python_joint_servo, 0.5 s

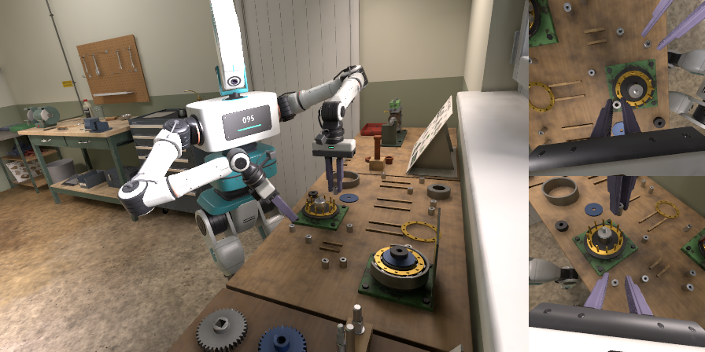R joints 62 46 -68 124 -105 69 1, 406 -40 869, 16 52 -84, 95 -31 -1, 38. L joints 113 32 -112 103 -73 78 3, 442 131 914, 0 1 -100, -89 -46 0, 19. Torso joints 308. Base. Camera 1135 -564 1363, -80 48 -36, 56 82 -12
right.servo_j([1.081, 0.797, -1.182, 2.156, -1.840, 1.196, 0.010])
right.gripper.move(0.038)
left.servo_j([1.976, 0.557, -1.951, 1.802, -1.266, 1.357, 0.052])
left.gripper.move(0.019)
torso.move(0.308)
base.move(0.000, 0.000, 0.000)

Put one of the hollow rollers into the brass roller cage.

right.servo_j([1.082, 0.796, -1.182, 2.156, -1.840, 1.197, 0.012])
left.servo_j([1.971, 0.531, -1.939, 1.793, -1.262, 1.353, 0.070])
left.gripper.move(0.000)
